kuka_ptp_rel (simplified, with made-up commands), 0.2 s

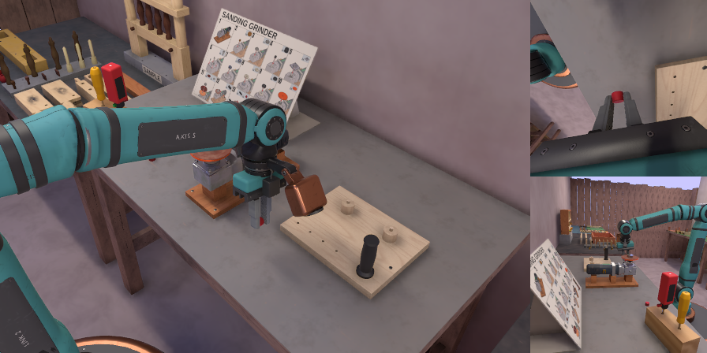R joints -29 -9 117 -10 81 90, 479 186 93, -4 -22 -98, 85 50 -15, 19. Base. Camera 341 -538 810, 16 76 -63, 98 -20 0

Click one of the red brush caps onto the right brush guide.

PTP_REL {A1 3.77, A2 4.77, A3 -4.38, A4 13.00, A5 5.35, A6 -3.43}
GRIP(9.6)
